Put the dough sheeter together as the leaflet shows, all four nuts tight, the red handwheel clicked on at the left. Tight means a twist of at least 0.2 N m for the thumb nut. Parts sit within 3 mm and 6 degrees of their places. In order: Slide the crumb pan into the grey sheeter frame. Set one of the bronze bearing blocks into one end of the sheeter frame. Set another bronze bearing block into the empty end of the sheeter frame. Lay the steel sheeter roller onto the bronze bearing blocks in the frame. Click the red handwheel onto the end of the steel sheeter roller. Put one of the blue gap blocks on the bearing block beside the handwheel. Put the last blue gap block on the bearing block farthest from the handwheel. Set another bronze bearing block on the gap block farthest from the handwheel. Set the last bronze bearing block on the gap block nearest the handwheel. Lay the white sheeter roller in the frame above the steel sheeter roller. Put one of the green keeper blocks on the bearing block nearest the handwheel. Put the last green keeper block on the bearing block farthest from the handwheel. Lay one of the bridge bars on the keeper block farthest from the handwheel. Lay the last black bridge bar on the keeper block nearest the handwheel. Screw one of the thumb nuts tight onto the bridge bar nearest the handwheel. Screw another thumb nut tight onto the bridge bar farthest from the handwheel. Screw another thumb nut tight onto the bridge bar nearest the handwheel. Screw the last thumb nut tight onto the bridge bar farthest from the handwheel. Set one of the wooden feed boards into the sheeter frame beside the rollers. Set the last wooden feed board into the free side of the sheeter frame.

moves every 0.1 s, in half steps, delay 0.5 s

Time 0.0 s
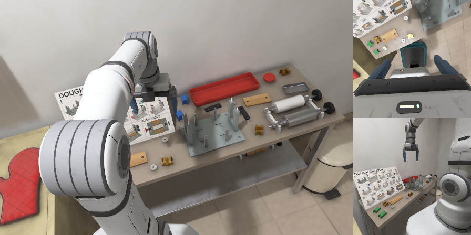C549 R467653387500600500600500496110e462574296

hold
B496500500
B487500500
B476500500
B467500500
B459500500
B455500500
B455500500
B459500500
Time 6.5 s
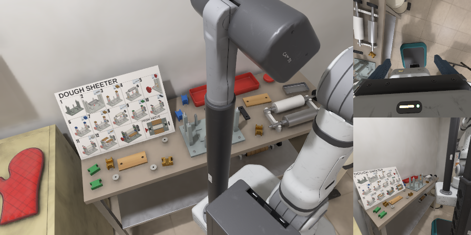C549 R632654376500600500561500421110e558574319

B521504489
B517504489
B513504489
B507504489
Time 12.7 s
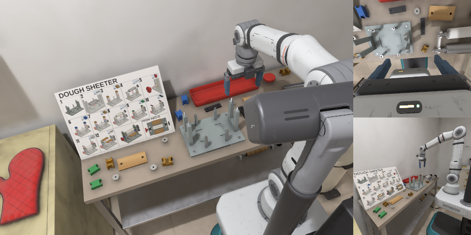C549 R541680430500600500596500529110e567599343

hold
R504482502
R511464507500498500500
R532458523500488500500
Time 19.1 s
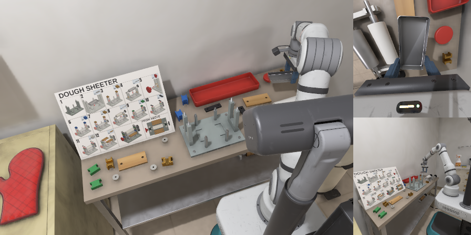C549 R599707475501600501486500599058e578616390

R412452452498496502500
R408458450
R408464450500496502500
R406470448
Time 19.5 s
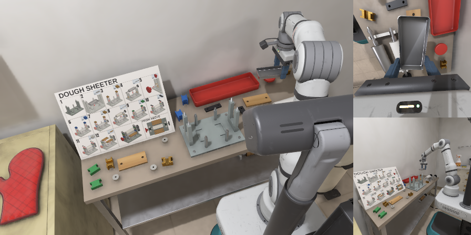C549 R584694467501600501483500599058e572611380

R404478448500496502500
R402488448
R402498448500496500500
R402508448500496500500
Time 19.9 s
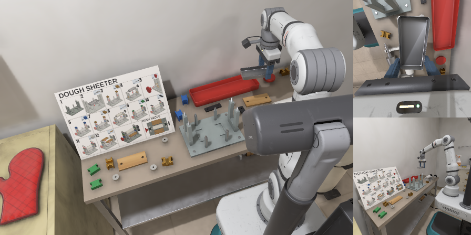C549 R565684457501600500481500598058e567607367

R404522448498496502500
R408536450498496502500
R413552457500496502500
R421568459500496502500
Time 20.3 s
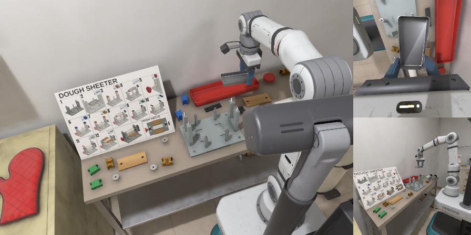C549 R544680445501600500478500598058e564605356

R433582466
R444592471500496502500
R458602478
R469606483500496502500
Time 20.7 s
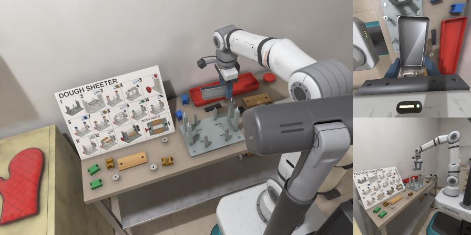C549 R524686434501600500475500597058e563604352

R475606488498496502490
R477602488498494502490
R489584489498494500490
R497558492
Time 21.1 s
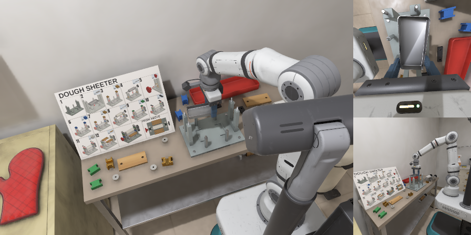C549 R511704427501600500472500596057e558605356

R496530498
hold
R498504500
hold
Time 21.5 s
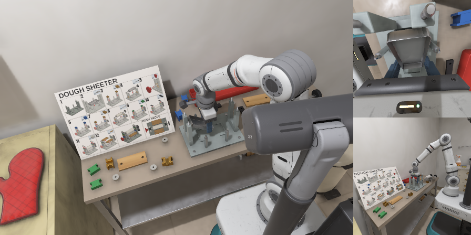C549 R507726425500600499472501596056e551608366

hold
hold
R498504498
R498506496
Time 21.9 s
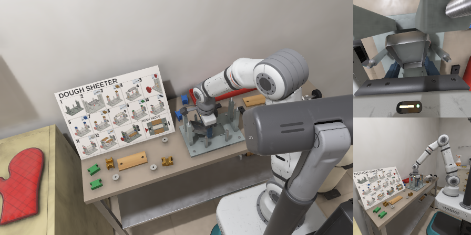C549 R507731424500600500471500596056e548609369

R499508492
R499510492
R498514496
R500500500500500500500
R500500498498500500500
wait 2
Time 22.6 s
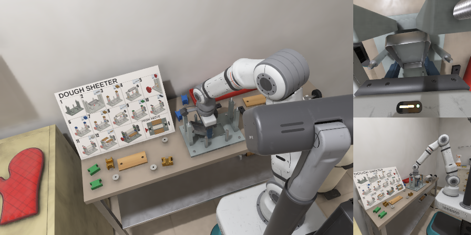C549 R507731424500600501471499596056e548609369

hold
hold
hold
R498496500
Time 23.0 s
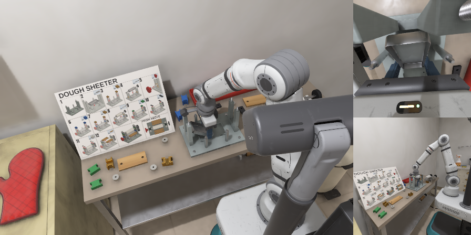C549 R507731423500600500471500596056e548609369

R498494500
R498498500
R498504500
hold
R498502500
hold
R498502500498498500500
hold
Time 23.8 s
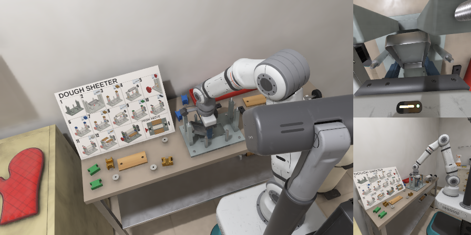C549 R507731423500600500471500596056e548609369

hold
R498502500500500500500
R498506500
R498510500
R498514500
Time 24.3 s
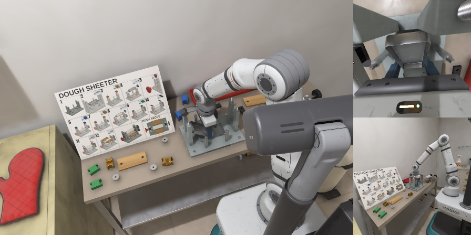C549 R507731423500600500471500596056e548609369

R498500500
hold
hold
hold
hold
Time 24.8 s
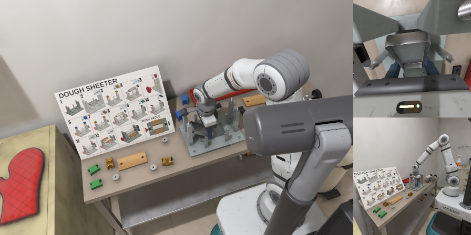C549 R507731423500600500471500596056e548609369

hold
hold
R498502500
R498504500
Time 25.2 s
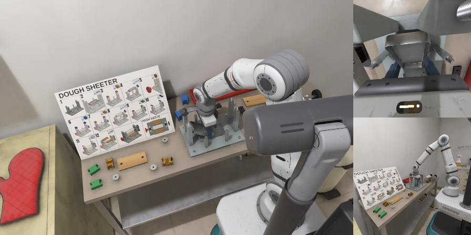C549 R507731423500600500471500596056e548609369

R498506500
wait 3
R500504498498500500500
R500504498498502500500
R500506498
hold
R502506498
hold
R500506498
hold
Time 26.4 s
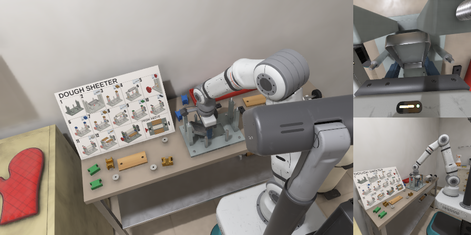C549 R507731423499600500472500596056e548609369

R500506500
hold
R502506502
R504506500
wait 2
R502506496
R502506494
hold
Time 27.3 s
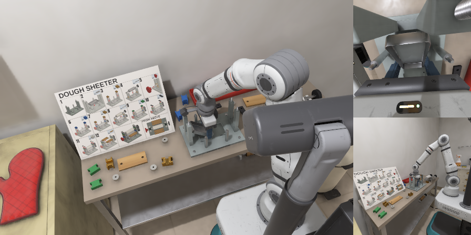C549 R507731423499600500472500596056e548609369

R499506494
hold
R496506498
R496506500
R494506500
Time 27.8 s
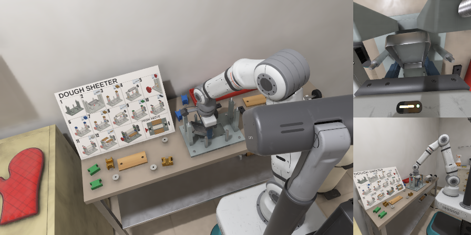C549 R507731423499600500472500596056e548609369

R494504501
R494506505
hold
R498506504
R500504502
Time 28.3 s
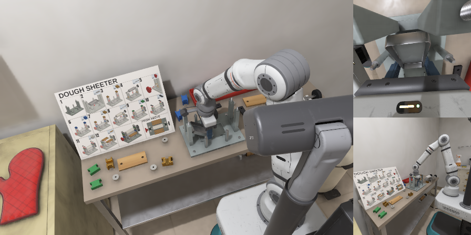C549 R507731423500600500472500596056e548609369

R502504500
R504506498
R504506498500498500500
hold
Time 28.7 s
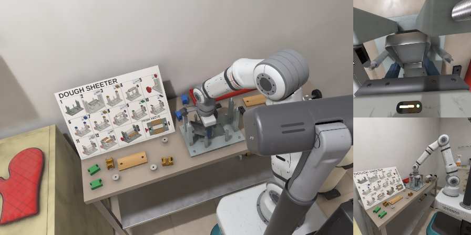C549 R507731423499600500472500596056e548609369

R502506500
R502506502
R504506502
hold
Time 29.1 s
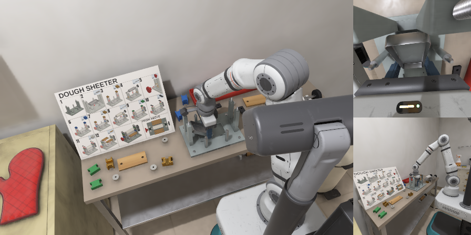C549 R507731423499600500472500596056e548609369

R504504500
R506506500
R504506498
R502506496
R504506494
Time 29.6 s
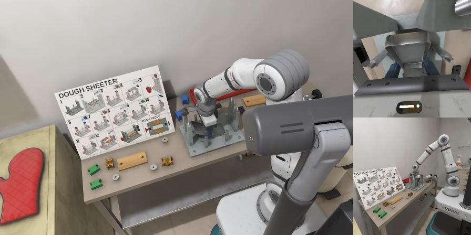C549 R507731424499600500471500596056e548609369

R503506492
R501506492498500500500
hold
R499504494
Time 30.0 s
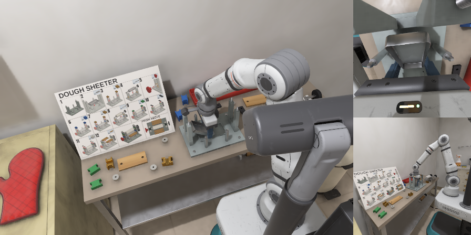C549 R508731424499600500471500596056e548609369

R499506494
R498506496
R496506496
hold
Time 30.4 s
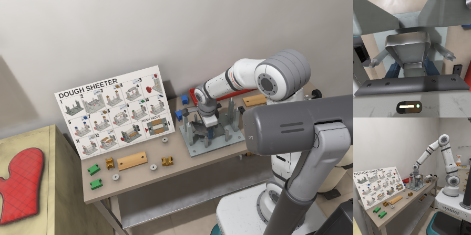C549 R508731423500600500471500596056e548609368

R496506498
R496506500
R496506502
R494506501
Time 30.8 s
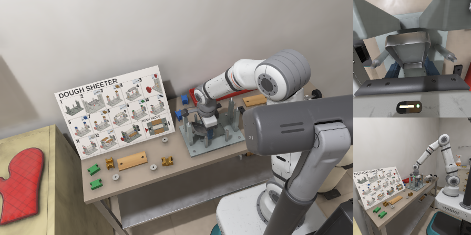C549 R508731423500600500471500596056e548609368

R492506503
R492504503
R492504505
R496506504
R500506502
R504506500
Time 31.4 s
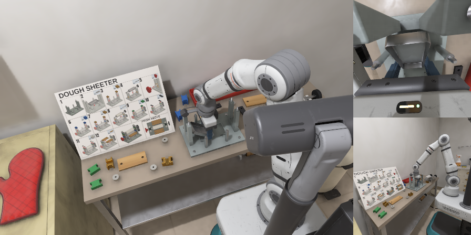C549 R507731422500600500472500596056e548609368

R506504499
hold
R504506498
R502506498
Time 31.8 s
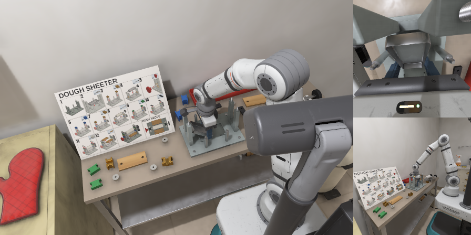C549 R507731423499600499471500596056e548609369

R502506498500498500500
R500506500
R502506502
R502506504
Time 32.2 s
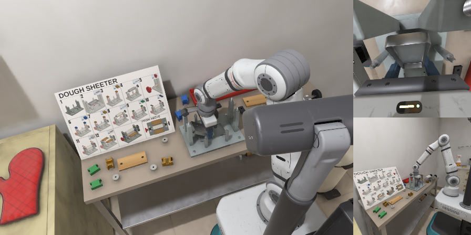C549 R507731423499600500471500596056e548609369

R500506504
R500506504
R500506506
hold
R502504504
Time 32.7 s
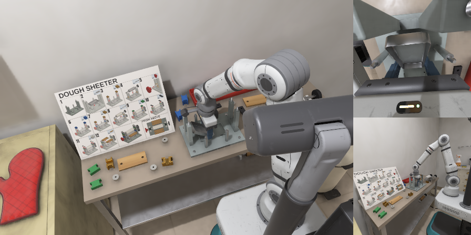C549 R507731423500600500470500596056e548609369

hold
R504506502
hold
R506506500
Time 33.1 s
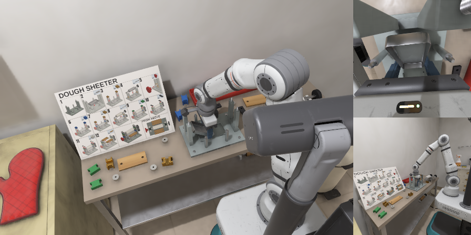C549 R507731424500600500470500596056e548609369

R506506499
R506506499
R506506499
R506504497
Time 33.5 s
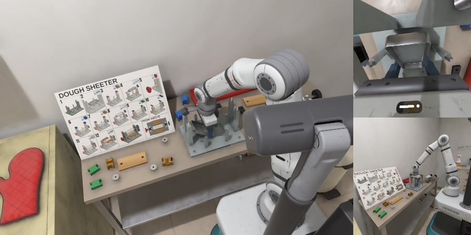C549 R508731424499600500470500596056e548609369

R504506496
R504506496
R502506494
hold
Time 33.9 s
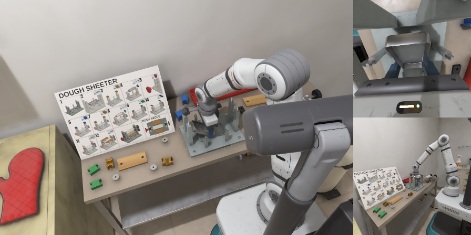C549 R508731424499600500470500595056e548609369

R502506494
R502506494498500500500
R500506494
R499506494
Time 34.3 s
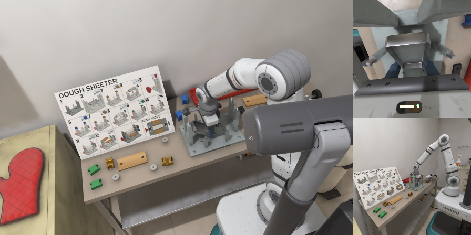C549 R509731424499600500470500595056e549609369

hold
hold
R498506496
R497506494
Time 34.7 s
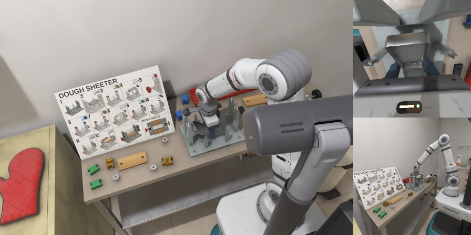C549 R509731423500600500470500595056e549608368

hold
hold
R496506498
hold
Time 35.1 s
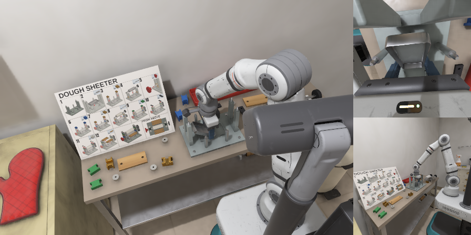C549 R509731423500600500470500595056e549608368

R496506498
R496506500
R494506500
hold
R498506502
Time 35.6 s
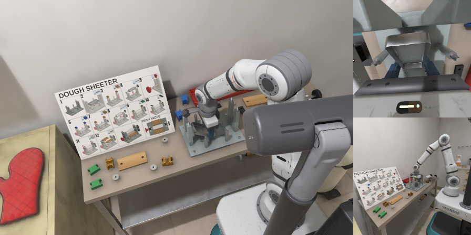C549 R508731422500600500470500595056e549608368

R498504502
R498506502
R498506502
R498506504
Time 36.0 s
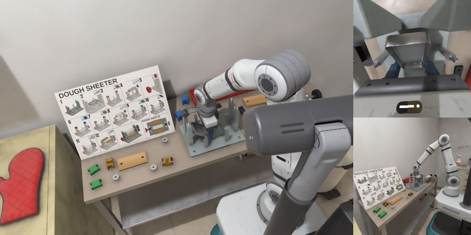C549 R508731422500600500470500595056e548609368

R498506504
R500506504
R500506504
R500504504
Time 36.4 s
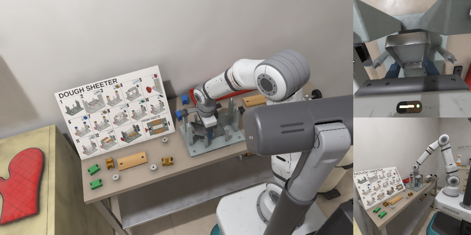C549 R507731422500600500470500595056e548609368

R500506504
R502506504
R502506504
R502506504
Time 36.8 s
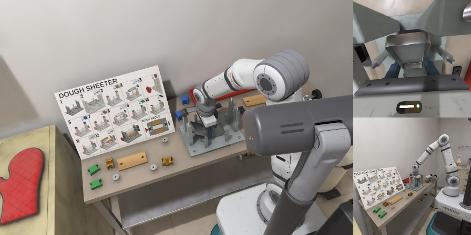C549 R507731423500600500470500595056e548609369

R504506502
R504506502
hold
R504504502
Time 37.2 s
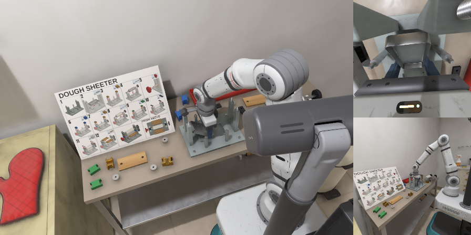C549 R507731424500600500470500595056e548609369

R506506500
hold
R504506498
R506506499
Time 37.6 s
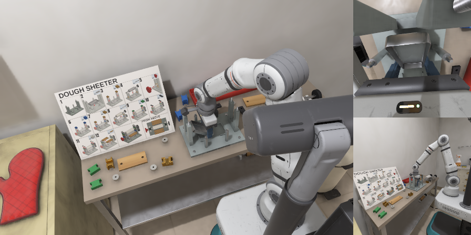C549 R507731424499600499470500595056e548609369

hold
R506506497
hold
hold
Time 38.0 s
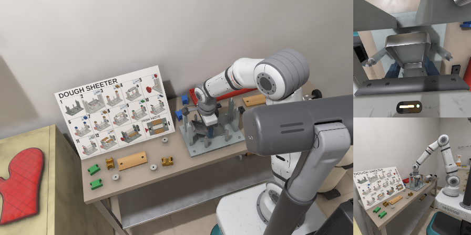C549 R508731424499600500470500595056e548609369

R504506496
hold
R504506496
R504506494
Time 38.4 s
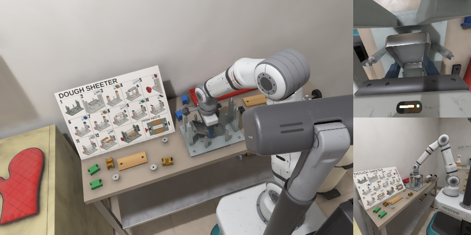C549 R508731424499600500470500595056e548609369

hold
R502506494
R500506494
hold
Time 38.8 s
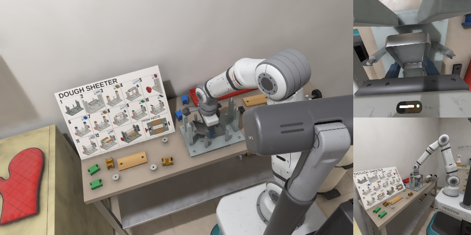C549 R509731424499600500470500595056e549609369

hold
hold
R500498498500500500500
R498498498500500498500
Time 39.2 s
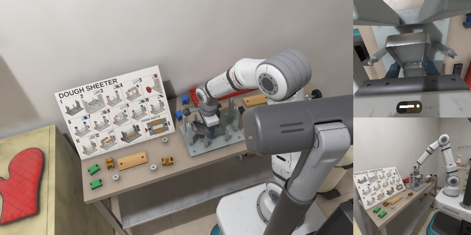C549 R509731423500600500470500595056e549609368

R498498500500500496500
R498500500500502496500
R498500500502502496500
R498500502502500494500
R496502502502500494500
R496502502502502496500
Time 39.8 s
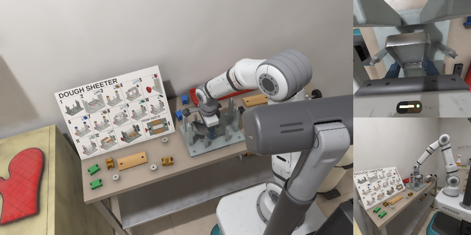C549 R509731423500600500470500595056e549608368

R498500500502502496500
R498500500500500494500
R498500500500500496500
hold
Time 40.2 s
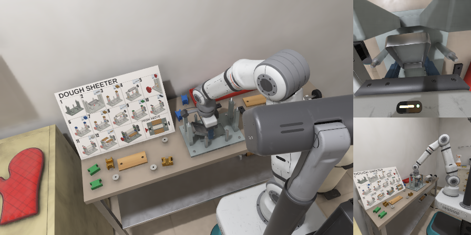C549 R508731423505600501471500596056e547609369

hold
R498502500
R498506500
R498510500
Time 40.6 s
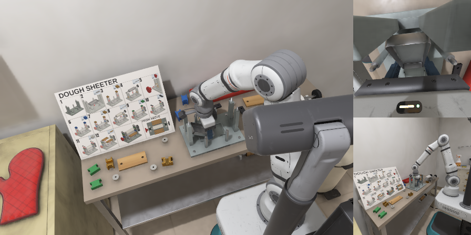C549 R508731423508600502472500596056e546609369

R500500500500500500500
hold
hold
hold
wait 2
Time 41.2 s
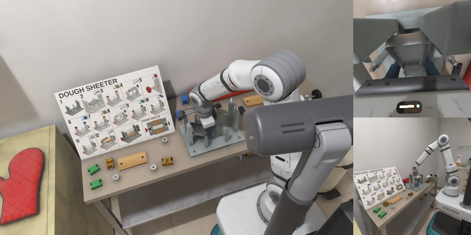C549 R508731423508600502472500596056e546609369

R498500500
R498502500
R498504500
hold
R498506500
hold
R500506500
hold
R502506500
R502504500
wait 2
R500506500
R500506498
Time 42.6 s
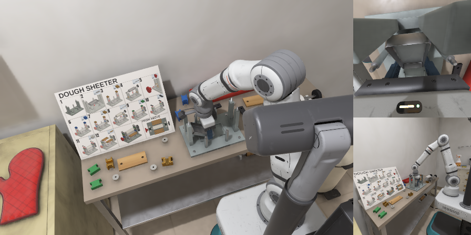C549 R508731423508600502472500596055e546609369

R500506500
R500506502
hold
R502504502
hold
R504506500
R502506498
R502506496
R502504494
R500506494
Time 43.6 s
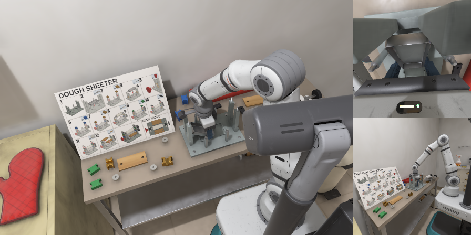C549 R508731423508600502472500596055e546609369

R496506496
R496506498
R494506501
hold
R492506501
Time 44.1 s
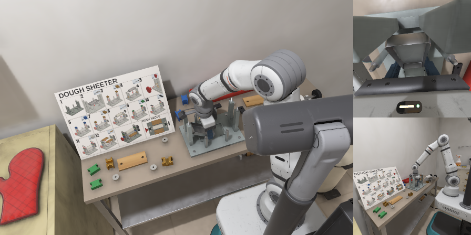C549 R508731423508600502472500596055e546609369

R490506505
R492506505
R496504506
R500504502500502500500
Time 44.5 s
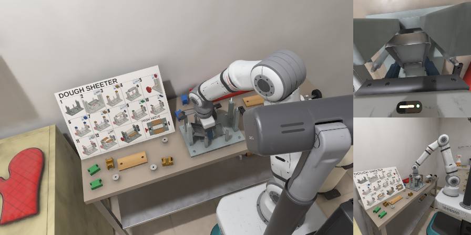C549 R508731423509600502472500596055e546609369

R504504500
R506504499500500500500
R506504499
R504506498
hold
